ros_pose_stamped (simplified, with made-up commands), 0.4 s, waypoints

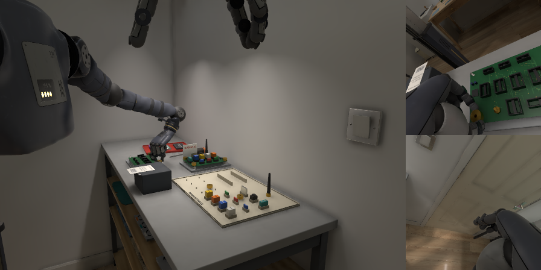R 400 -269 454, 0 0 -100, 100 0 0, 96, tips 15 -12 123, 21 106 124, 4 106 125, -13 107 122, -28 104 102. L 268 614 43, 0 0 -100, 73 68 0, 8, tips 15 -30 124, 16 -61 125, 6 -45 63, -10 -43 56, -22 -41 51. Base. Camera 390 -574 414, 6 97 -21, 100 -6 0
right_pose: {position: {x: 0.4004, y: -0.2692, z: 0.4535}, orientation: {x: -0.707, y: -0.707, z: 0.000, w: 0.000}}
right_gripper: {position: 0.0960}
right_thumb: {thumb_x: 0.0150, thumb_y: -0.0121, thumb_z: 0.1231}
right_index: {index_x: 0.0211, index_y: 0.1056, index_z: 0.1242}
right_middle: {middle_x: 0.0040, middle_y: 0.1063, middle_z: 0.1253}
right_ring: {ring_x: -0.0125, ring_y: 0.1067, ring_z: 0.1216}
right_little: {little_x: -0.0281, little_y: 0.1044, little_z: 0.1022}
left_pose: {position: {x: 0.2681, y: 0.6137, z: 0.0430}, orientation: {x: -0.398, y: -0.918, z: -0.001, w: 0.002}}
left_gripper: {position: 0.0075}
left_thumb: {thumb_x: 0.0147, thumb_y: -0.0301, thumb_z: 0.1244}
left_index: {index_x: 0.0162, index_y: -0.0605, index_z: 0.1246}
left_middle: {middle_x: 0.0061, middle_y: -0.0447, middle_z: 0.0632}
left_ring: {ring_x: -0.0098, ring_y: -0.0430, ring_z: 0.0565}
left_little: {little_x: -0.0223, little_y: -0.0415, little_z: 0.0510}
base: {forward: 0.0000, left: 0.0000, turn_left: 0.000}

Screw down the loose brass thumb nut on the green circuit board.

right_pose: {position: {x: 0.3998, y: -0.2698, z: 0.4536}, orientation: {x: -0.707, y: -0.707, z: 0.000, w: 0.000}}
left_pose: {position: {x: 0.2678, y: 0.6124, z: 0.0470}, orientation: {x: -0.378, y: -0.926, z: 0.002, w: -0.002}}
left_gripper: {position: 0.0091}
left_thumb: {thumb_x: 0.0146, thumb_y: -0.0283, thumb_z: 0.1244}
left_index: {index_x: 0.0159, index_y: -0.0623, index_z: 0.1248}
left_middle: {middle_x: 0.0060, middle_y: -0.0449, middle_z: 0.0640}
left_ring: {ring_x: -0.0098, ring_y: -0.0430, ring_z: 0.0569}
left_little: {little_x: -0.0220, little_y: -0.0415, little_z: 0.0509}
